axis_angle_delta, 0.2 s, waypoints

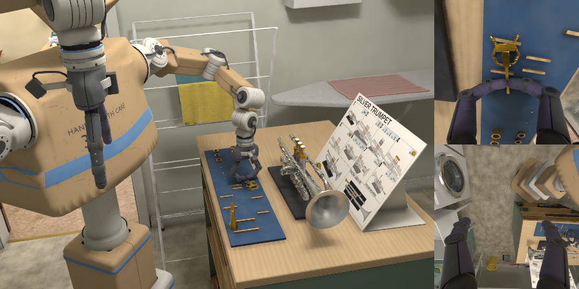R 297 -258 480, 0 0 -100, -57 82 0, 126, tips 0 -74 146, 0 74 147. L 249 458 12, -1 2 -100, -70 -71 0, 0, tips 0 10 129, 0 -7 129. Base. Camera 728 -716 784, -40 80 -44, 91 42 -6

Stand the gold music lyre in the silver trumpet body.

right position: 0.0 0.0 0.0; rotation: 1.00 -0.07 -0.02 0.1
left position: 0.0 0.0 0.0; thumb: 0.0 -0.3 -0.2; index: 0.0 0.5 -0.3
base: 0.0 0.0 0.0
